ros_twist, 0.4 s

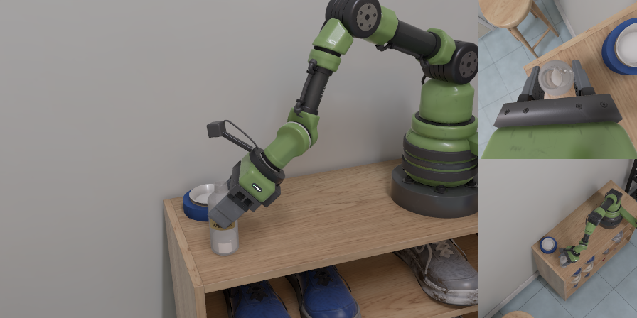R 451 38 704, 67 -23 -71, -33 -94 0, 48. Camera 624 791 1119, -24 -89 -39, -96 28 -5

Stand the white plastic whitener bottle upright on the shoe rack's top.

twist: {linear: {x: -0.001, y: 0.000, z: -0.002}, angular: {x: -0.01, y: 0.01, z: 0.00}}
gripper: {position: 0.045}
